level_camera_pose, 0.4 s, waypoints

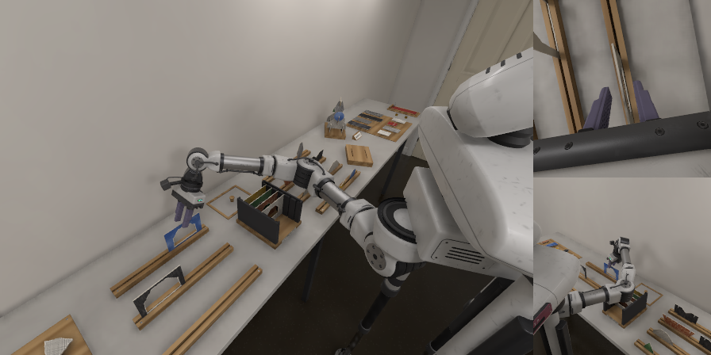R -266 637 596, -29 90 -34, -76 0 64, 32. Base. Camera 753, 2 60 80, 100 -3 0
R434659399471590466424500564032 B500500500

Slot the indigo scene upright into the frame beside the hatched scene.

R433666399471590466424500564032 B499500500
